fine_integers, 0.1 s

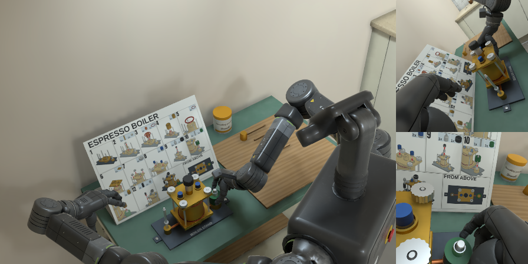R 455 -147 61, 31 29 -91, 67 -74 0, 30, tips 15 16 125, 15 78 126, 7 44 65, -10 42 58, -22 41 52. L 596 194 208, -3 -28 -96, 10 95 -28, 96, tips 15 12 123, 21 -106 124, 4 -106 125, -13 -107 122, -28 -104 102. Base. Camera -147 727 1281, 45 -60 -66, -83 -56 -6
45475,-14728,6121,-27210,-10550,-6032,2992,1468,1581,12468,1536,7767,12586,667,4378,6504,-986,4222,5755,-2215,4105,5215,59634,19413,20823,-1580,-30859,4467,9600,1504,1201,12308,2109,-10566,12423,399,-10620,12530,-1253,-10690,12154,-2813,-10437,10222,0,0,0

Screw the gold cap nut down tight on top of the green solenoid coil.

45468,-14728,6123,-27208,-10550,-6032,3222,1475,1395,12466,1548,7932,12586,667,4327,7212,-987,4017,6201,-2115,3963,5654,59627,19415,20832,-1582,-30864,4455,9600,1504,1201,12308,2108,-10565,12424,399,-10619,12530,-1253,-10691,12154,-2813,-10436,10223,-1,0,-2
